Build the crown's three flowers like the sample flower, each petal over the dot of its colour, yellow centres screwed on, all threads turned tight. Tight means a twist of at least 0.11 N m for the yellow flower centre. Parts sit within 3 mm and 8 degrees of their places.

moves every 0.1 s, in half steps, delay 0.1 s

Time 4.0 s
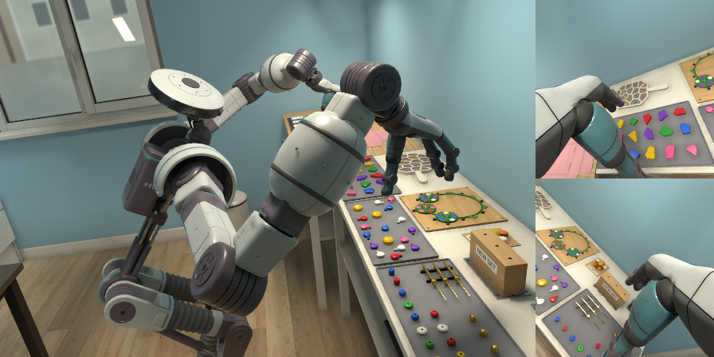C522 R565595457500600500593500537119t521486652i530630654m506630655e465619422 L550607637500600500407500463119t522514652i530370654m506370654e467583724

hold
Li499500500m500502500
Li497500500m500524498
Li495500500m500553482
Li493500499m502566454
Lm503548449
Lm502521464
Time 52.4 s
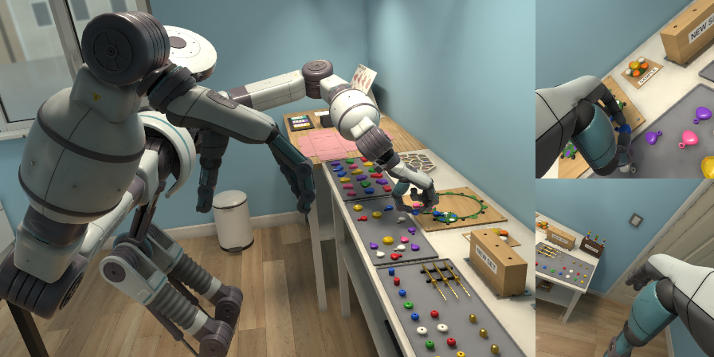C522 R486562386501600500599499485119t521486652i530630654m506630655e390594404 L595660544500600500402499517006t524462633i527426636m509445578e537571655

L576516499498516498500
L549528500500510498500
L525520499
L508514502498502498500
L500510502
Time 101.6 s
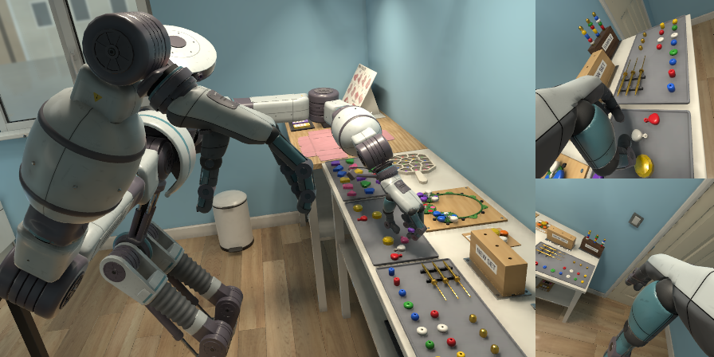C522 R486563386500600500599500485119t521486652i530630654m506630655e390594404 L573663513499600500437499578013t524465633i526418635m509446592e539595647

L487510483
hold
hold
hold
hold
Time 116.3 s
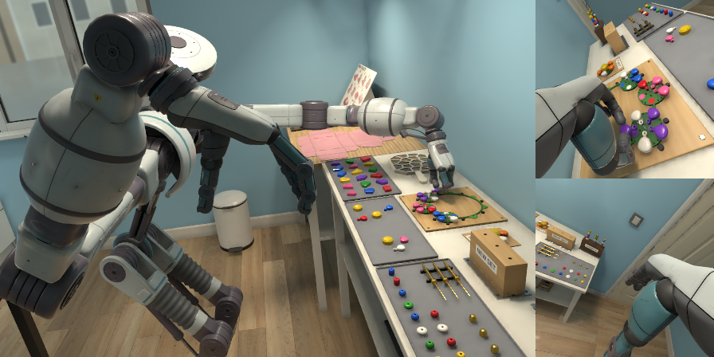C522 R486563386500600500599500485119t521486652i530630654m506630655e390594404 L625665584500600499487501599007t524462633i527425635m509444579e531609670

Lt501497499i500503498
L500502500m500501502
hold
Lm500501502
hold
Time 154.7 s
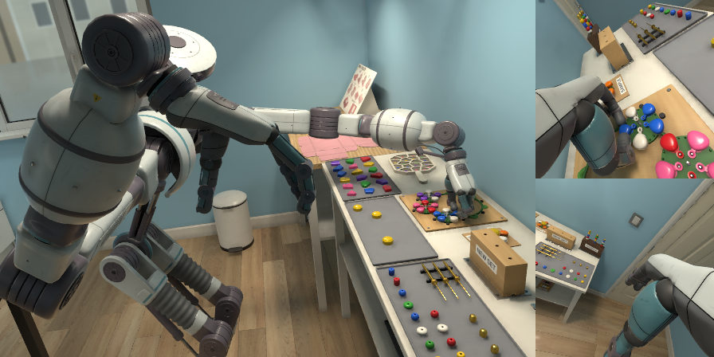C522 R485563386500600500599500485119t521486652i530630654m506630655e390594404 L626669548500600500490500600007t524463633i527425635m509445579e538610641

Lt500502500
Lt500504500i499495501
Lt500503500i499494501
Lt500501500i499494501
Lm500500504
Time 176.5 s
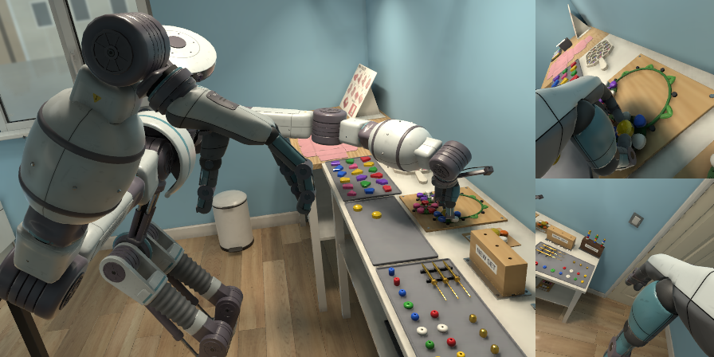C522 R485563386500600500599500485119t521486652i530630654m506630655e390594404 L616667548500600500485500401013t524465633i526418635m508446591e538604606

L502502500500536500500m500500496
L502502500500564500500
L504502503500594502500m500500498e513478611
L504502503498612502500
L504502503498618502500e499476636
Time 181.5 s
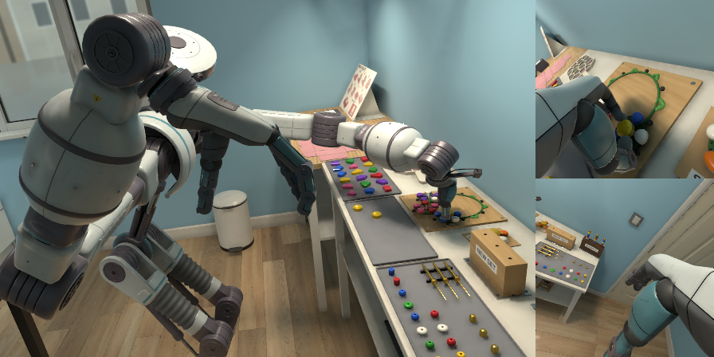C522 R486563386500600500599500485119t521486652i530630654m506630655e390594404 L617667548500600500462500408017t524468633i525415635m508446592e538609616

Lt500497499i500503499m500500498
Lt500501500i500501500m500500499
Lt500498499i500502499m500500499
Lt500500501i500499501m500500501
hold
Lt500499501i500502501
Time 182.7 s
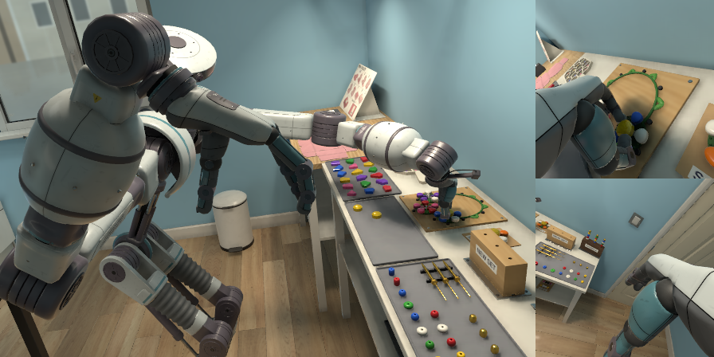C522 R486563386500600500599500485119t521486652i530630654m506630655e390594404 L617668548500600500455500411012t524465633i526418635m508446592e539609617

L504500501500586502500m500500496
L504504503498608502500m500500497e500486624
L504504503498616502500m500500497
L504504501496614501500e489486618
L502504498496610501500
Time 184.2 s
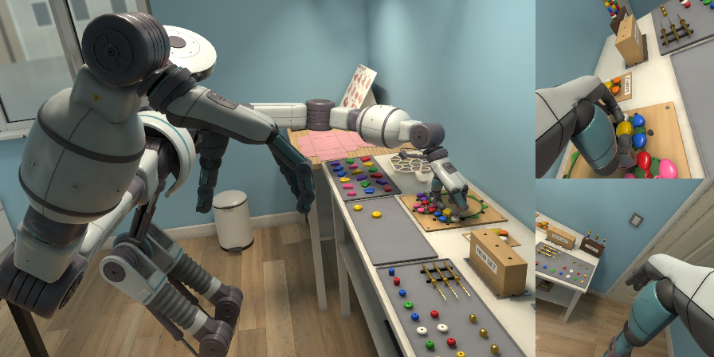C522 R485563386500600500599500485119t521486652i530630654m506630655e390594404 L619667548501600500464500593012t525465633i526419635m508446586e536606657

L501504494500570502500e508540418
L501504494499576504500
L499506496501582504500t499496499i501504499
L499506494502580502500t499495499m500500498
L497504495502568502500
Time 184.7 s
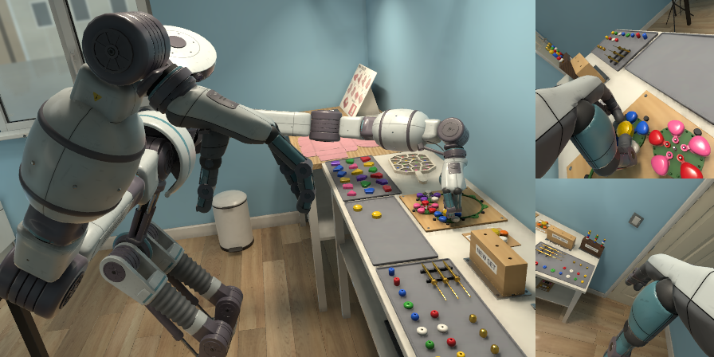C522 R485563386500600500599500485119t521486652i530630654m506630655e390594404 L619667547501600499531501595012t525465633i526420635m508446585e538611635

L497504495504554503500t499496499
L497504495504536503500t500499499i500501499m500500501
L498502498504518503500t501500500i500499500
L498500498502496502500t500501500
L498496500502476500500i500498500m500500501
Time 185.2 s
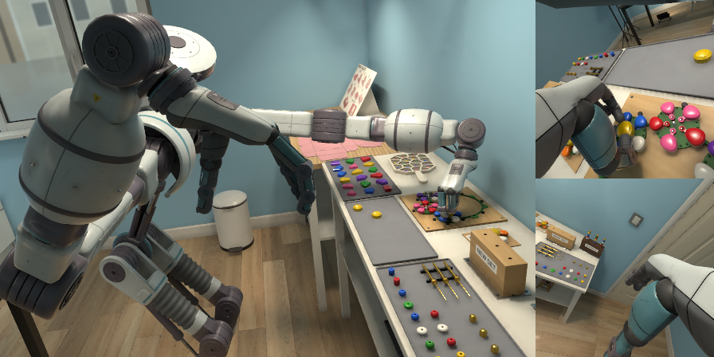C522 R486563386500600500599500485119t521486652i530630654m506630655e390594404 L619667546500600499562500579013t526466633i526420635m508446585e538604608

L499496504502454500500t499501499
L499494504500438500500t500504500i499497500e502530633
L499494504498432502500t500504500i499496500m500500501
L498494502498428502500t499502500m500500504
L498498502498424500500m500500505
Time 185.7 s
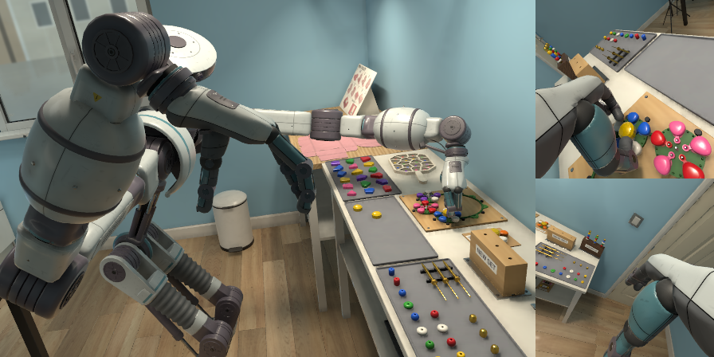C522 R485563386500600500599500485119t521486652i530630654m506630655e390594404 L619666547500600501519499598019t525470633i526415635m508446586e539610633

L500498502498422500500m500500505e484502599
L499500504498424500500
L499500504496426499500m500500502
L498500502496428499500
L498500502498430500500m500500501
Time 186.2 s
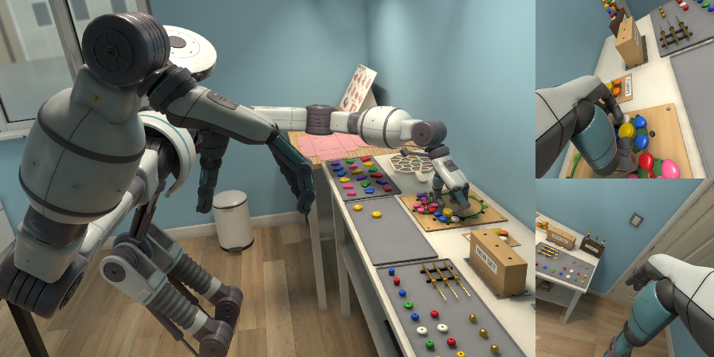C522 R486563386500600500599500485119t521486652i530630654m506630655e390594404 L619665548500600500454499589019t524470633i525414635m508446592e535610655

L498500500500430498500
L498500502500430498500
L498500502500430498500
L500500502500424498500
L498502500502414500500
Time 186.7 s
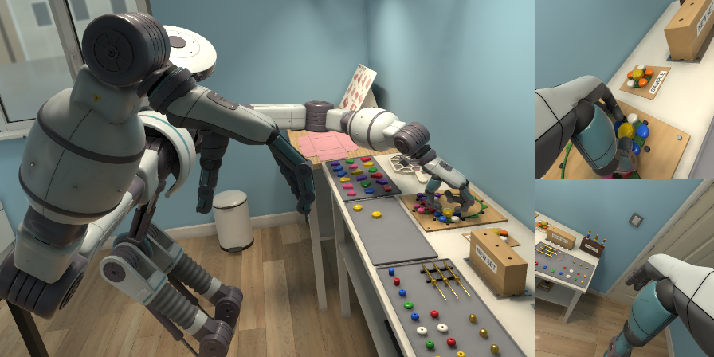C522 R486563386500600500599500485119t521486652i530630654m506630655e390594404 L618665548500600500410500544019t524470633i525414635m508446593e535608660

L498502500502408500500e512506439
L496502497502398498500
L498500500504386499500e516506391
L496502497504378499500
L496498497504378499500e506508356
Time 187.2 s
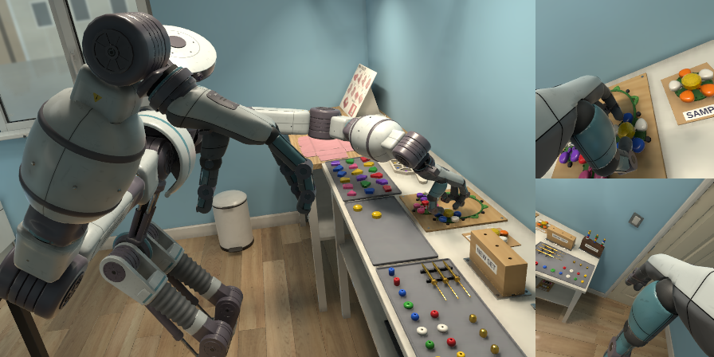C522 R486563386500600500599500485119t521486652i530630654m506630655e390594404 L618665548499600498410499456019t524470633i525414635m508446593e538610643

L493502495506378501500e499488351
L495502495506382501500e500450349
L495502495506398501500e495440364
L498500500504420501500t500499500i500501500
L498504500504454501500e486488430
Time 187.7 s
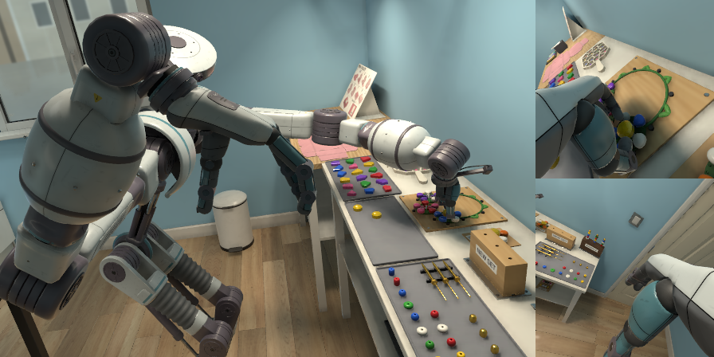C522 R486563386500600500599500485119t521486652i530630654m506630655e390594404 L617666547500600499489499401019t524470633i525414635m508446593e538605608

L498510500t500497499i500503499m500500498
L500504500502498500500t500498500i500501500m500499500
Lt500498500i500501500m500499500
Lt500501501i500500501m500500501
Lt500499500i500501500
Lt500497499i500504499m500501498
Lt500499500i500500501m500500501
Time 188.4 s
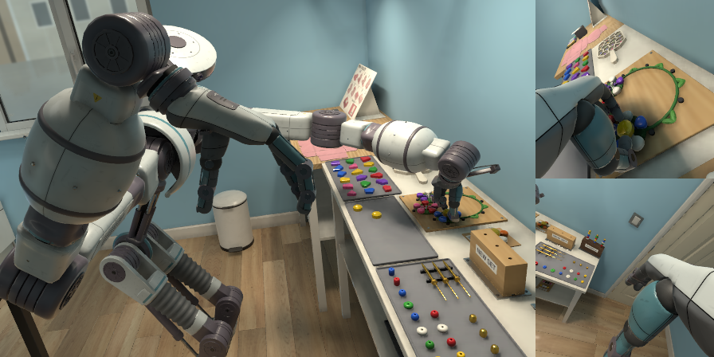C522 R486563386500600500599500485119t521486652i530630654m506630655e390594404 L617667547500600500502500400016t524468633i526416635m508445593e537603599

Li500499500m500500501
L500502500t500497501
Lt500496500
L500502500500502500500t500496500
L500502500500508500500t500501499i500501500
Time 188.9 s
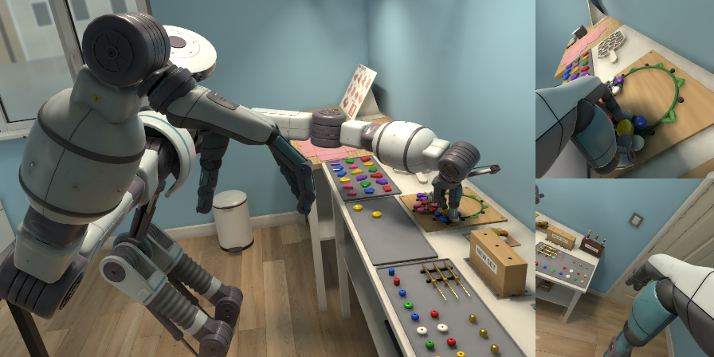C522 R486563386500600500599500485119t521486652i530630654m506630655e390594404 L617668547500600500502500400012t524464633i526416635m508446593e537603599

L502502502500524500500t500499499i500504499m500500498
L502502502500540500500m500500496
L504500503498568500500e518488591
L504500503498596502500t500498499m500500496
L503500505498612502500m500500496e513476639
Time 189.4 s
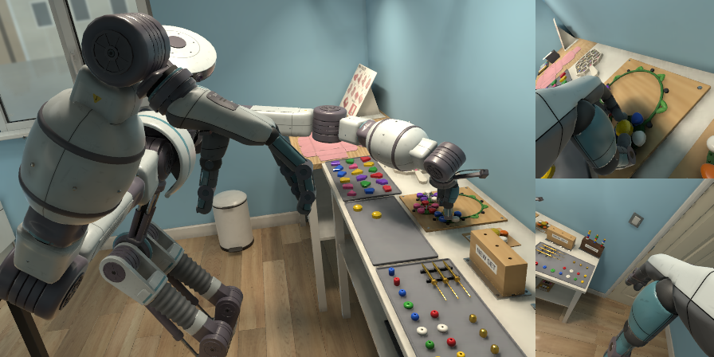C522 R486563386500600500599500485119t521486652i530630654m506630655e390594404 L617668548500600500463501407012t524464633i526417634m508446589e539603610

L504502503498616502500
L504502503498618502500e498478634
L504502501498618502500t501497500
L504502501496612501500i500502500e486488611
L504502499495604503500
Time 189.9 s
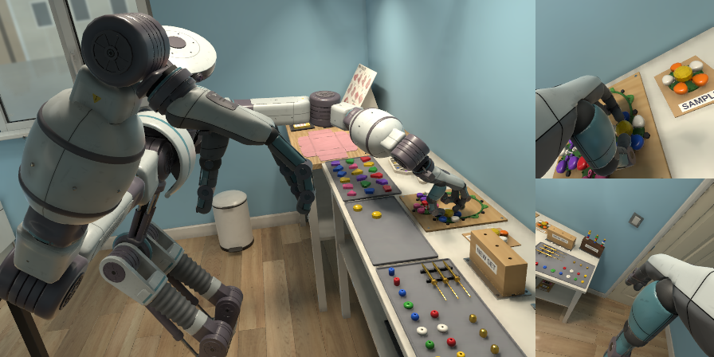C522 R485563386500600500599500485119t521486652i530630654m506630655e390594404 L618668548500600502401500486012t524464633i526418634m508446586e540597644

L504502499496594501500e487484565
L507502497496580501500
L507502497496568501500
L505504497498564502500
L505504497498562502500e497514505
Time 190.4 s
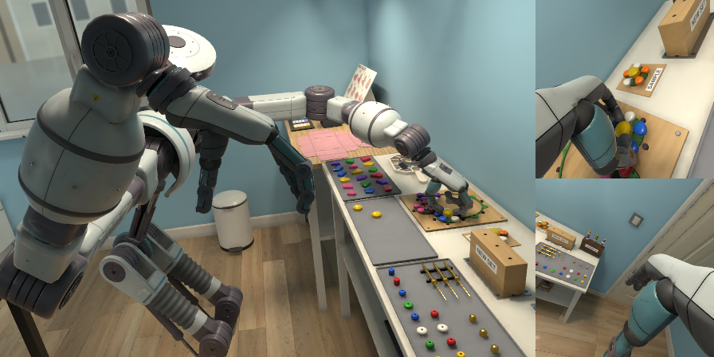C522 R485563386500600500599500485119t521486652i530630654m506630655e390594404 L618667548500600501419500558012t524464633i526418635m508446586e537595659

L507504497498562502500t500496499i500503499m500500499
L507504497498562502500m500500498
L505504497497562504500t500494498m500500497
L505504495499566504500i501504499m500499497e501562453
L505504493500572502500t500493498e502578431
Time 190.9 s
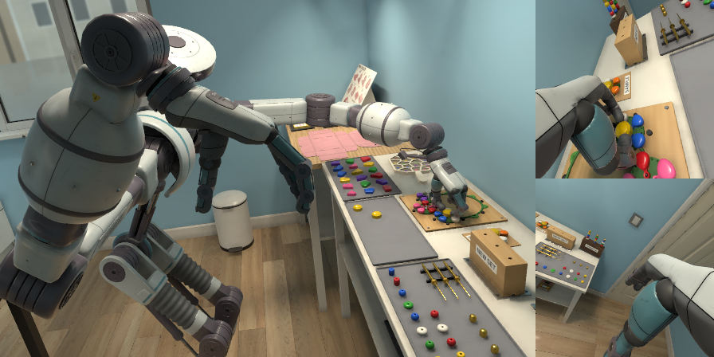C522 R485563386500600500599500485119t521486652i530630654m506630655e390594404 L618667548500600500463500593012t525465633i526419635m508446583e536601657

L505504495500574502500m500499498e503562413
L503504495499570504500i500504498m500500498
L503504495499562504500m500500498
L501504494500544502500t499497499i500502500m500500499
L501504494502524502500t499500500i501500500m500500501
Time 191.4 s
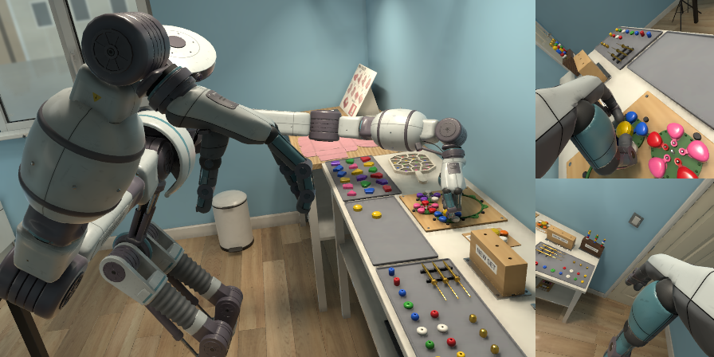C522 R485563386500600500599500485119t521486652i530630654m506630655e390594404 L619667547501600499523501597013t526465634i526419634m508445580e538612638

L501500496502502502500t500501500m500500502
L501498496502484502500t500501500i500498500
L500496498502460500500t500501500i499498500e494502558
L502494502500436500500t500502499i499497500
L499492504500424500500t500503499i500497500
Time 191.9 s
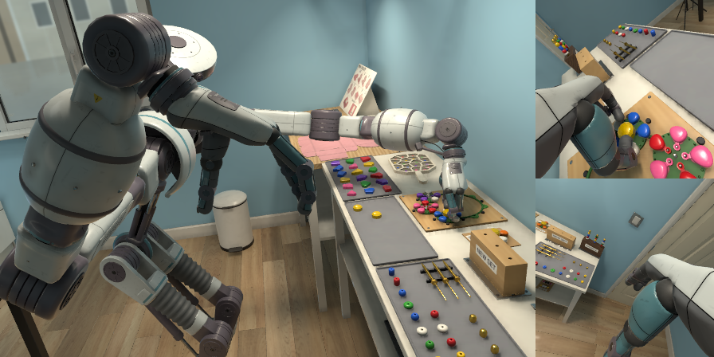C522 R486563386500600500599500485119t521486652i530630654m506630655e390594404 L619666547500600501510499600016t525467634i526418634m508445582e538611638

L497494504498424500500t500503500e487490585
L498496500498428498500t500501500i500498500m500501504
L500498502498430498500t499500500m500501507
L500498502498432498500i499499501m500500507e493492537
L500500502498432498500m500500506
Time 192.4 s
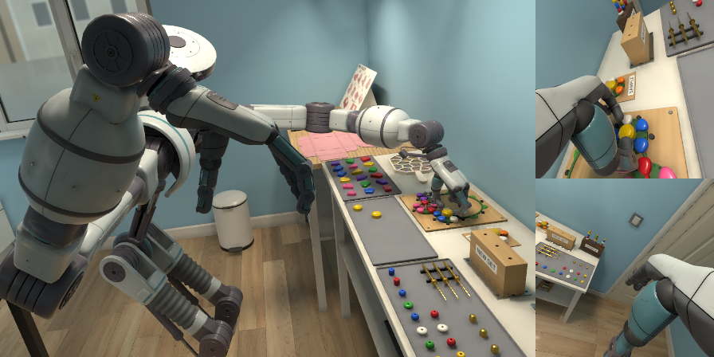C522 R485563386500600500599500485119t521486652i530630654m506630655e390594404 L619665548500600501446499584019t525470633i526415635m508446587e535608657

L498502502498432500500m500500504
L500498502500430500500m500500503
L498500502502424498500
L496500499502418498500e511496465
L496500499502410498500
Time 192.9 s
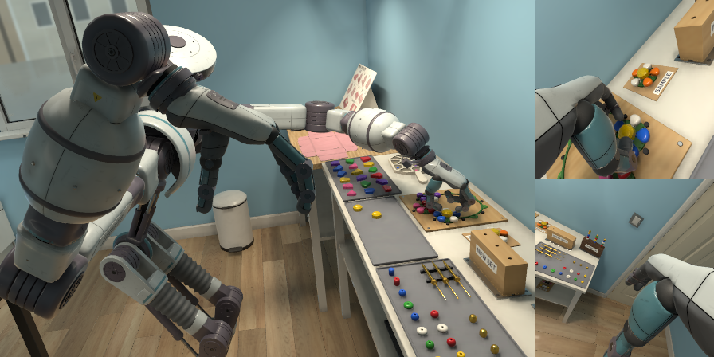C522 R486563386500600500599500485119t521486652i530630654m506630655e390594404 L618665548499600500406499534020t524470633i525414635m508445593e535608658

L498498500502398498500e516502422
L498500500502390498500
L498500498504386499500e514504378
L495502495506386501500
L495500495506388501500
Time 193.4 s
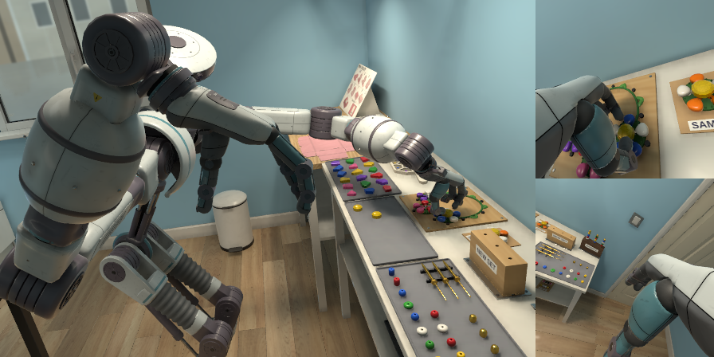C522 R486563386500600500599500485119t521486652i530630654m506630655e390594404 L618666548500600498417499444020t524470633i525414635m508445593e538609639

L495504497504400501500e497494373
L495508497504420501500t500499500i500501500e498466396
L496506499504448501500e500464429
L496508499t500497499i500503499m500500499
L500506500502494502500t500498500i500502500m500500501
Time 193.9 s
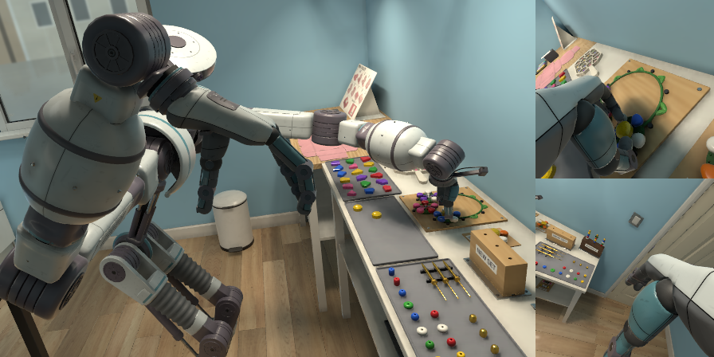C522 R486563386500600500599500485119t521486652i530630654m506630655e390594404 L617667548501600499474500404018t524469633i525415635m508445593e538606612

Li500502499m500501500
L500500500t500497499i501503499m500500498
Lt500499500i500499500m501500500
Li500499501m500500501
Lt500501501
hold
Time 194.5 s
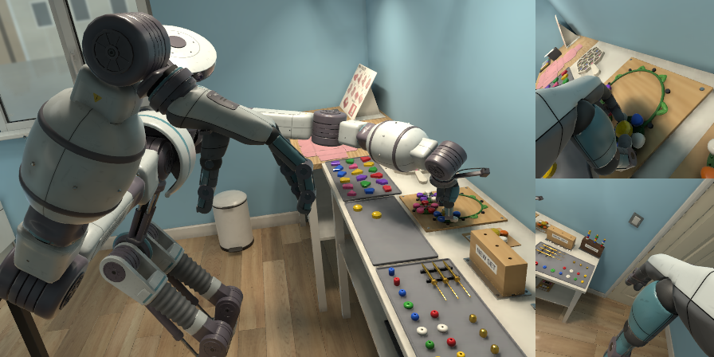C522 R486563386500600500599500485119t521486652i530630654m506630655e390594404 L617667547500600500474500403015t524466633i526416635m509446593e538606610

Lt500497500i500504500
L498502502t500495500i501505500e501494506
L495502503500504500500i500500499e504488513
L496502501500508500500t500502500i500501500e505482513
L498502500500518500500t500499498i500504498m500500498e506484522
L500502500500530500500m500500497
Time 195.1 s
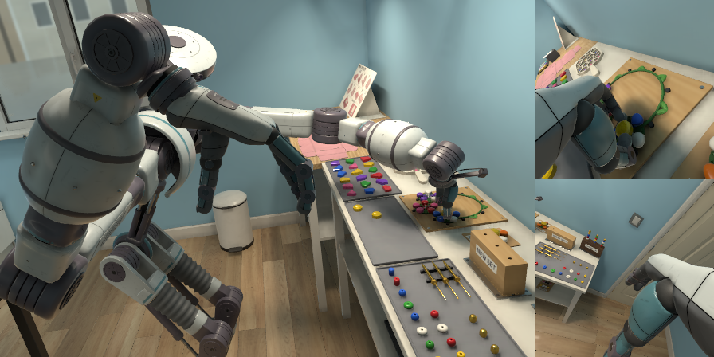C522 R486563386500600500599500485119t521486652i530630654m506630655e390594404 L616667548500600500472500404012t525464634i526417635m508446593e539604612

L502502500500556500500t500498499m500500496
L504502503500586502500m500500497e509480600
L504502503498604502500m500500497
L504502503498610502500
L504502501498610502500
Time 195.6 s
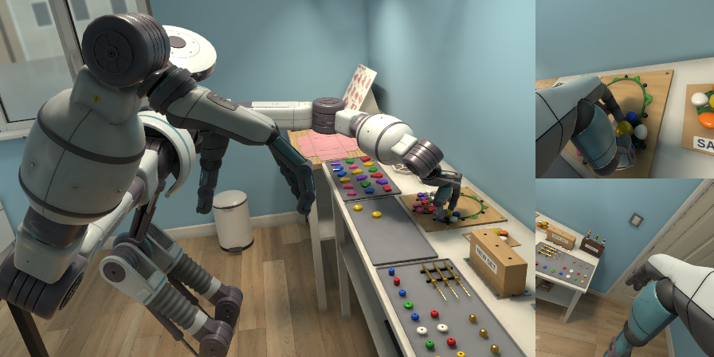C522 R485563386500600500599500485119t521486652i530630654m506630655e390594404 L617668548500600501423500436012t524465633i526418635m509446588e540600631

L504502501498610502500
L504502501496604501500e483500595
L504502499496594501500
L504500499496584501500
L504502499496576501500e491502535
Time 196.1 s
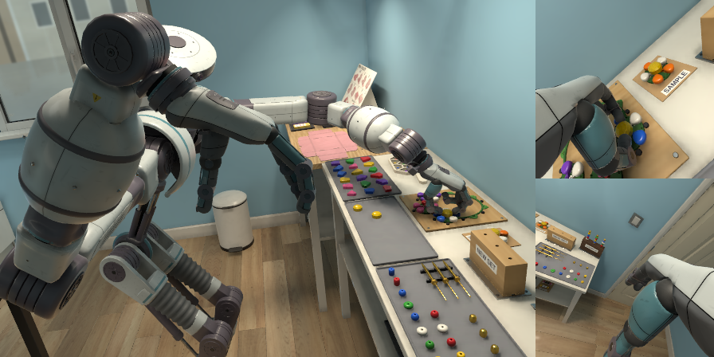C522 R485563386500600500599500485119t521486652i530630654m506630655e390594404 L617667548500600502403499526012t524465633i526419635m509446587e537599656

L504502499496570501500
L504502499496566501500
L505502497498564502500
L507502497498562502500
L505502497500562502500t499495499i500503500m500500499
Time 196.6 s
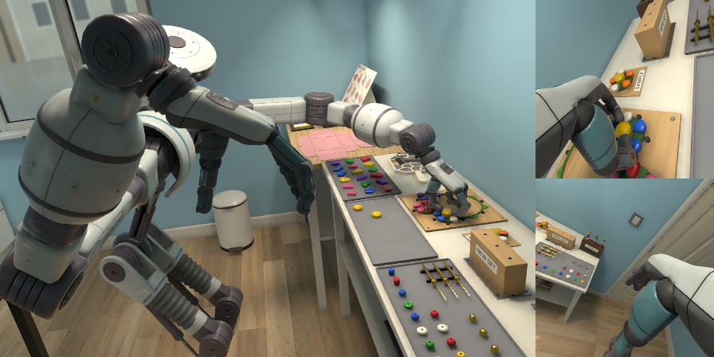C522 R485563386500600500599500485119t521486652i530630654m506630655e390594404 L618667548500600501438500578012t525466633i526419634m509446587e536601660

L504502499500562502500t499495498m500500498
L503504496500562502500i500504499e508524449
L501504496498554502500t500494498i501505499m500500498
L499504496500542502500t500493498m500499498
L500504498500530502500t499492497i501505498m500499498
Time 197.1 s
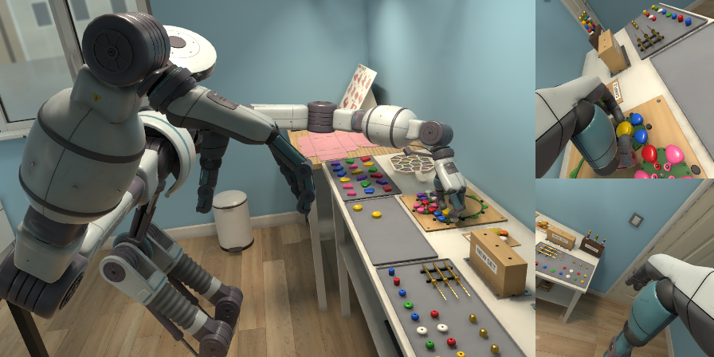C522 R486563386500600500599500485119t521486652i530630654m506630655e390594404 L618667548501600500487500599012t526466633i526420635m509446585e537607651

L500504498502520502500
L500504498502510502500t499491497i501507498m500500498
hold
Lt499490496i501508497m500500498
hold
